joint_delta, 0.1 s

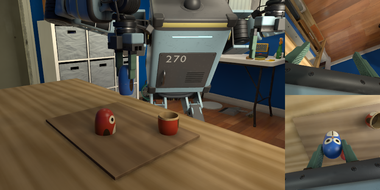R joints 149 58 -105 116 105 -91 104, 462 -280 153, 0 -1 -100, 74 67 -1, 44. L joints 144 50 -87 123 111 -98 75, 411 203 203, 0 0 -100, 0 100 0, 110. Torso joints 298. Base. Camera 1144 -267 281, -96 6 -28, 6 100 0

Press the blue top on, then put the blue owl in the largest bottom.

R478413508424500519448490 B500500500
